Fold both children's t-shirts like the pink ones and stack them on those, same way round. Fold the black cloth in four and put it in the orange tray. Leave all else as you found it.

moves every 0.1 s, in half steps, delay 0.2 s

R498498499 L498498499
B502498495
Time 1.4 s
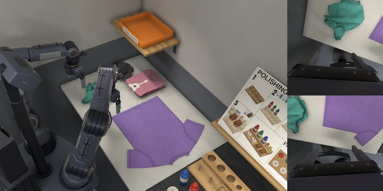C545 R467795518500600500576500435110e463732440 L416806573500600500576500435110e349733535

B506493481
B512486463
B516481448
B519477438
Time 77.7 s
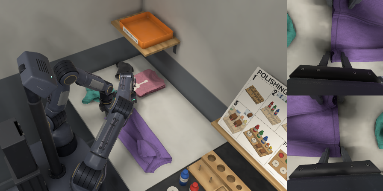C545 R492849561507599490446512583037e484768492 L463849543506599489554487417037e422733512

R505504489500500500492 L505504489e504500502
R505506489498500499490 L504502491500500500493e502502501
R504506491498500499490 L504502491e504504500
R505506489 L503504493500500500496e505502498
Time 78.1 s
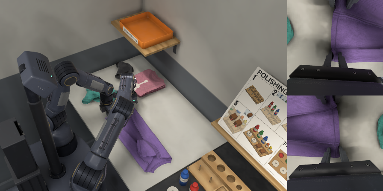C545 R492849560507599490446512583027e485768491 L464849541507599490554488417013e423733510

R505506489498500499490 L504504491e505502498
R504504491500500500492 L501504492e505502498
R504504491500500500491 L501504492e506502496
R503504493500500500494 L501504492
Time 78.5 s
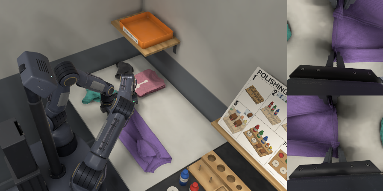C545 R493850559507599490446512583017e485767490 L465849540507599490554488417008e423733509

hold
hold
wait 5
R502496496 L499494497
R502484496 L500482496
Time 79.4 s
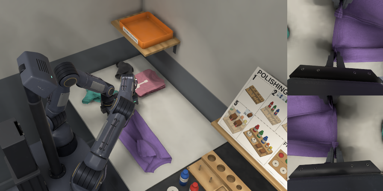C545 R494849558507599490446512583007e486767490 L465849540507599490554488417008e423733509

R500476496 L501474494500500500495
R501472494 L501472494
R501468492 L502470495
R503470493 L503470493
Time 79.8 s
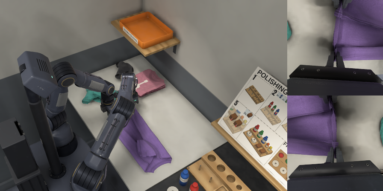C545 R494846557507599490446512583007e486765489 L465846539507599489554487417007e421732508

R503470493 L504470491
R504468491503500499500 L505470489503500499500
R506466487504500500500 L507468488505500498500
R507466484504500500500 L508466486505500498500
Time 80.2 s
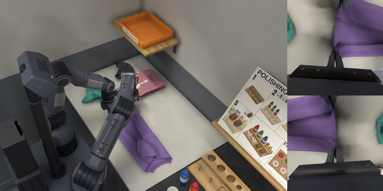C545 R495840556507599490446512583007e486763487 L466840538507599490554488417004e416731506

R510468482504500500500 L509466484504500500500e483500473
R510466482504500500500 L510468482504500500500
R511466481 L511466479504500500500
R511466479504500500500 L511466479504500500500
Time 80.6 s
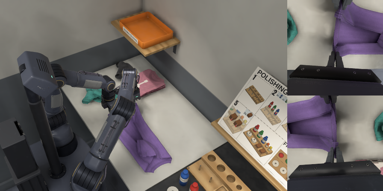C545 R497833553507600493446509583007e486758481 L468833535508599493554490417004e411730501

R512468477 L512468477504500500500
R512468477504500500500 L512468477
R512470477 L513470480503500497500
R512470477504498500500 L513470480505500498500
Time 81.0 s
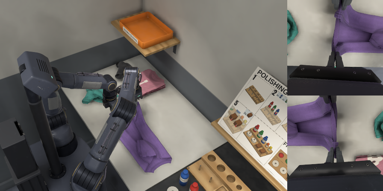C545 R499826549507600496446507584007e488753475 L471826531508600497554493416004e407731497

R512472477 L512472477505500498500
R513472475504500502500 L514474473505500498500
R514474473503500503500 L516476474507500499500
R517476472505500504500 L517476472507500499500
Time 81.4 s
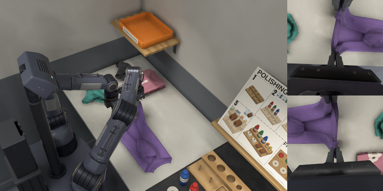C545 R502820544507600499445505583007e489749469 L474820526509600500554495416004e405731493

R517476472 L517476472507500499500e503510469
R514478473504500502500 L517478472505500498500
R508486482 L510488482
hold
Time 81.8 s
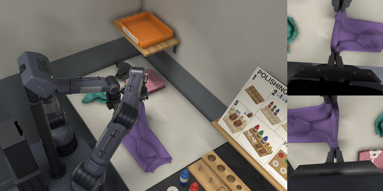C545 R506815539505600502445501583007e490746462 L478815521510599505554499416004e404732487

hold
hold
L498498499
hold
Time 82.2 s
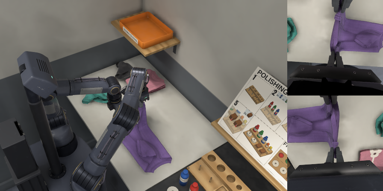C545 R507814537504600502445501583007e491745459 L479814519511599506554499416004e404733485

hold
hold
L498500499502500501500
hold
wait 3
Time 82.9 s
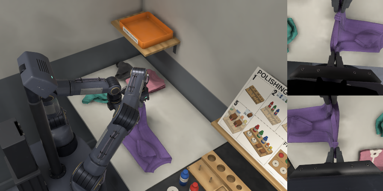C545 R507814537504600502445501583007e490745459 L479814519510599506554500416004e404733485

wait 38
B500498500
B500489500
B500473500
R502498495502500501500 B500458501
R503498493 B500448501
B500446501
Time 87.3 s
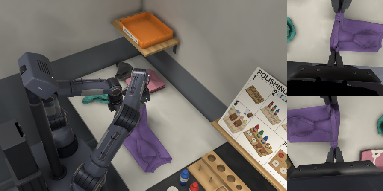C545 R510814532505600502445501583007e496745451 L482814514511599506554499416004e410733476

B500449501
B500460500
B500475500
hold
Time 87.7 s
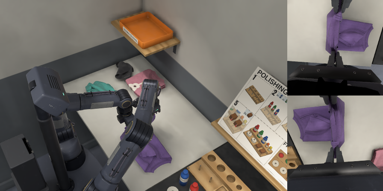C545 R523814513504600503445500583007e508745434 L495814495510599507555500416004e421733459

hold
hold
hold
hold
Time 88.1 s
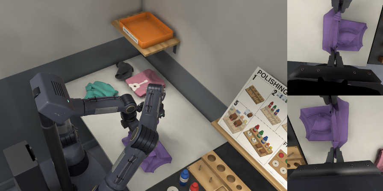C545 R525814510504600503444500583007e509745432 L497814492510599506555500416004e422733457

hold
hold
hold
hold
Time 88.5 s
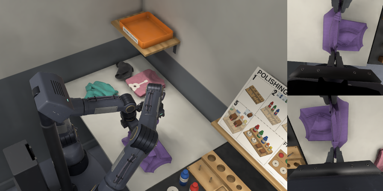C545 R525814510504600503445500583007e509745432 L497814492510599507555500416004e422733457

Le497496512
Le493490525
Le491488535
R503506493502500501500 L503506493502500501500
R510516478507500505500 L511516481507500503500
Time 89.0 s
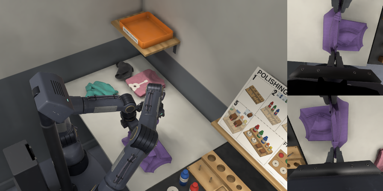C545 R525814510504600503445500583007e509745432 L497814492510599507555500416004e422732460

R516522470510500507500 L517524471512500503500
R516524468510500507500 L519526467512500503500
R516524470508500506500 L516526470512500503500e524514471
R515522472508500508500 L514524473512500503500e523510484
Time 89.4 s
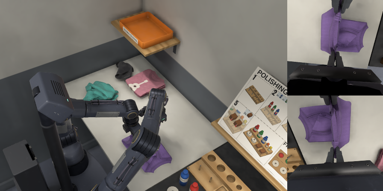C545 R527818506501600508445494583007e511744427 L500818487508599512555506416004e424733458

R514524473509500509500 L516524474512500503500e522510490
R514522473510500507500 L516522474511500505500e524510491
R514522473510500507500 L514522473509500504500e524510491
R513520475508500506500 L513520475510500502500e524510491
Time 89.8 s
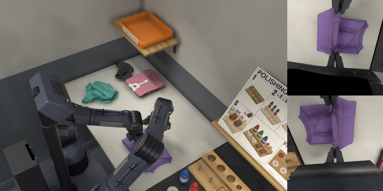C545 R531823500496599514445486582007e514744419 L504823482505598521554514417004e429736453

R511522474508500508500 L513522475512502503500e526512492
R511520476508500508500 L513520475511502505500e529512493
R512520477509500509500 L512520477508500506500e530516487
R512518479509500509500 L512520479508500506500e529522478
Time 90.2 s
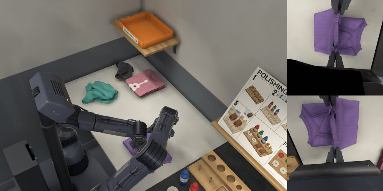C545 R534828494490598520446478581007e516744413 L507828476503596528553523418004e434738451

R510518478508500506500 L512520479508500506500
R510518478508500506500 L512518479510500507500
R510518478508498508500 L510518478510500507500
R512518479509498509500 L511518481510500507500
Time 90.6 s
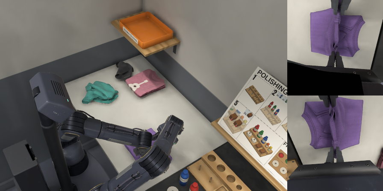C545 R537832489485595526447470580007e519746407 L510833472498594534552530420004e440742447

R509518480509500509500 L511518481508500506500
R508516482508500508500 L511516481508500506500
R506510487507500505500 L506512487507500503500
hold
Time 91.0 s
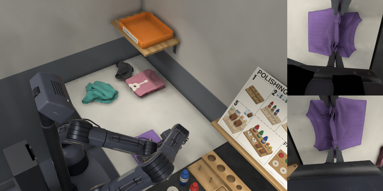C545 R540836485479592532449462577007e522748402 L513837467494591541551538423004e445748441

hold
hold
hold
hold
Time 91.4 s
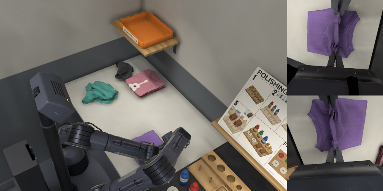C545 R540837484478591534450459576006e523749400 L514838466493590543550541424004e447751439

R499508497 L499506497
R500514496 L500514496
R502516495 L502516495
R502514496 L502514496
R500510496 L500510496
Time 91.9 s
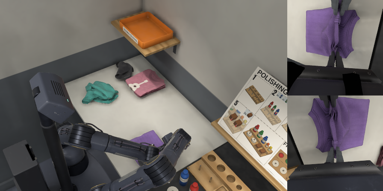C545 R541840483478591534450459576006e524749400 L514840465493590543550541424004e448752438

R499506497500500500506 L499506497500500500510
R499500497 L499502497500500500505
R500498500500500500509 L499500497500500500511
R498498499 L499498497
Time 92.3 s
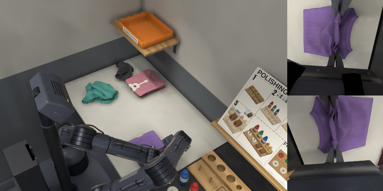C545 R541842482478591534450459576008e525750400 L514842465492590543550541424004e449753437

R498498499
hold
hold
hold
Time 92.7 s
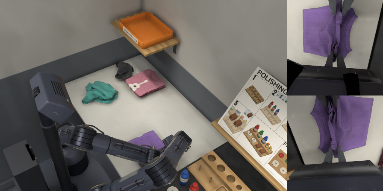C545 R541842482478591534450459576016e525750400 L515842464492590543550541424015e449753437

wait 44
R497498501500500500508 L497498501500500500507
R498498499
L498498499
hold
hold
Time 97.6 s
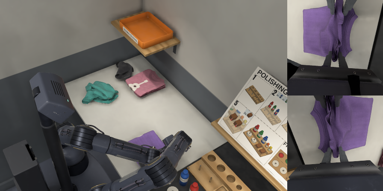C545 R542842482478591534450459576023e525750400 L515842464492590543550541424022e449753437

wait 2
R501496498498500499500 L501496498498500499500
R503494493497500497503 L503494493497500497503
R506490485495500496500 L506490485495500496500
R509486480 L509486480495500496505
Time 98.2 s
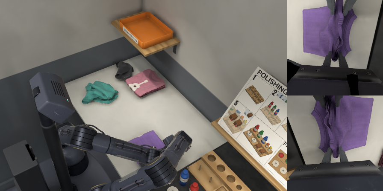C545 R542841481478592533450460577024e525750400 L515841464493590542550540423022e449753437

R511482481496500498500 L511484481496500498500
R511482481495500498500 L513482481496500498500
R509480484495500496500 L509480484496500498500
R505478489495500496506 L504478491495500496505
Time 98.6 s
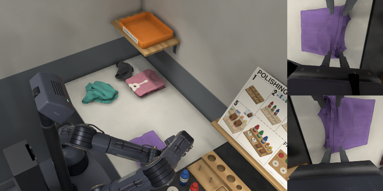C545 R544839477480593531449463578027e523749398 L518839460494592540551537422027e449753438

R502476496493500495500 L499476497493500495500
R498474504490500493503 L497474503490500493504
R493470510490500493500 L494470508489500495500
R490466513490500493505 L491468511489500495504
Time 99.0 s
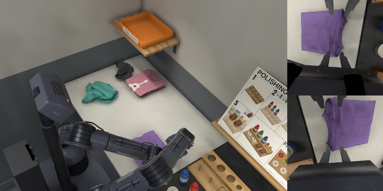C545 R546834475483595527448468579036e520747397 L519834458497593536552532421036e448751440

R489462515490500493500 L489462515487498494500
R486464516490500493500 L488464517489500495500e476474524
R490476513493500495500 L492476514493500497500
L494492504
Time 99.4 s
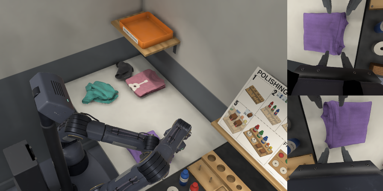C545 R544827478487597519447477581041e518744400 L517827460501596527554523419040e444745446

hold
hold
R497498501
hold
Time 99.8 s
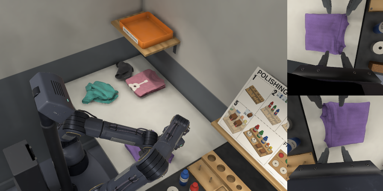C545 R544825479489598517446479582041e517744402 L517825461501597526554521418040e442743447

L497498501
R497498503
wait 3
R485500520495500498500 L484500521495500498500
R471502540490500493503 L471502542489500495503
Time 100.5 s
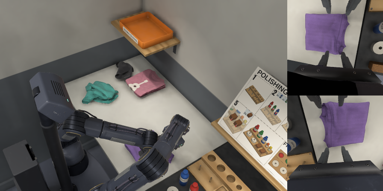C545 R543825479489598517446479582041e517744402 L517825461501597526554521418040e442743447

R464504552488500493500 L466504553486500496500
R466504548488500493504 L467504549486500496505
R467504549489500491500 L467504549486500496500
R466504548491500491500 L466504548486500496500
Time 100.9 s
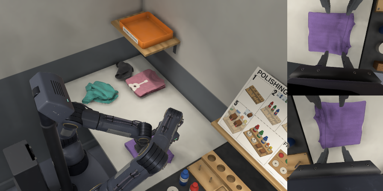C545 R538826487493599510446487583045e517744409 L512826470504598518554513417045e438738454

R466504548490500493500 L465504550486500498500
R466504548488500493503 L467502549486500496500
R466504546488500493500 L468502547486498496500
R466504548491500491500 L466504546486500496504e479488548
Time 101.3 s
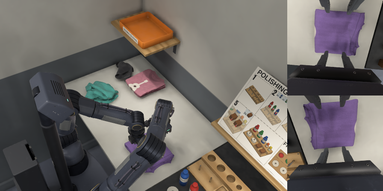C545 R531827498498600502445497584048e516746421 L505827480506600508554503416045e433733466

R466504546491500491500 L468504547488500497500
R466504546488500493500 L467504549488500497505
R468504547488500493500 L467504549486500498500
R469504545490500493503 L469504545486500498500
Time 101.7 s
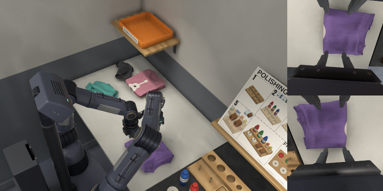C545 R524828508504600494445507583048e513749434 L498828490509600498554493416049e428730476

R480500526 L480500526
R492498508
R499498497
R499500497500500500500
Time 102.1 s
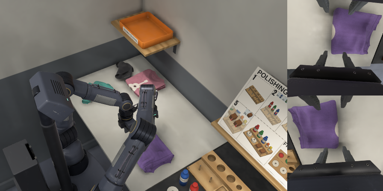C545 R519829516508599488446514583051e508754446 L493829498510599490554486417050e423729486

hold
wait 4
R502498496 L501500498
hold
hold
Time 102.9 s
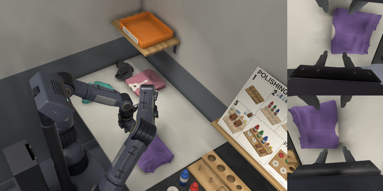C545 R520829515507599488446514583051e508754446 L493829498510599490554486417050e423729486

hold
R496514498 L498514499
R496530498499500497497 L498530499497500501497
R498536499 L498536499
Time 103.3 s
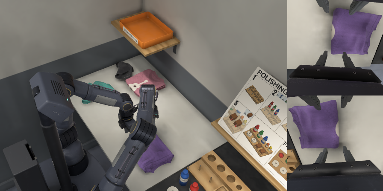C545 R520829515507599488446514583051e509754446 L494829498510599490554486417050e424729486

R498532499 L498532499497500501500
R498530499500500500500 L497530501
R498530499 L500528500497500501500
R498526499 L500524500
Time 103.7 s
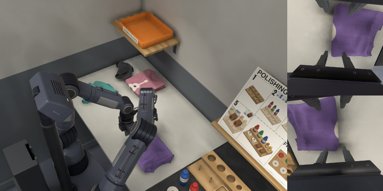C545 R519836515509599487446515583048e509755448 L493836498509599489554486417047e429729486

R499522497498500499500 L498522499
R499520497 L496520498
R498518499 L498520499
R498516499 L501518498
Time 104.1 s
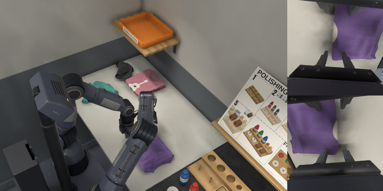C545 R519842515509599486446516582048e510758450 L493842498509599488554485417047e434731487

R498516499 L501516498
R498516499 L498514499
R499514497 L498512499
R499510497 L498510499
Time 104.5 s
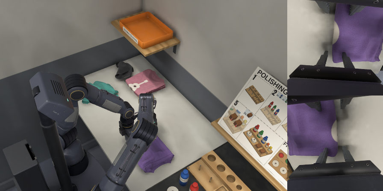C545 R519846515509599486446516583048e510759450 L494846498509599488554485417047e437732487

R500508500 L499508497
L499506497
hold
R499500497 L498500499
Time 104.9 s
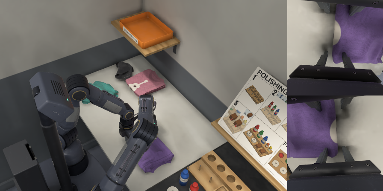C545 R519848515509599486446516582048e511760451 L494848498509599487554485417047e439732487

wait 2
R501498498500500500491 L499500497500500500491
R502498495500500500483 L502500495500500500484
R503500493 L503500493
R503500493502500501476 L503500493500500500476
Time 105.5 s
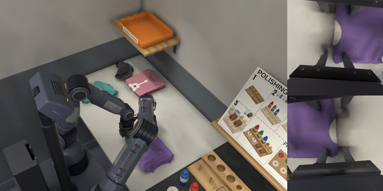C545 R519849515509599486446516582047e511760451 L494848498509599487554484417047e439732487

R503500493 L503500493
R501500492500500500477 L501502492500500500484e509502489
R501502492 L501502492e509504489
R503502493500500500493 L501502492500500500492
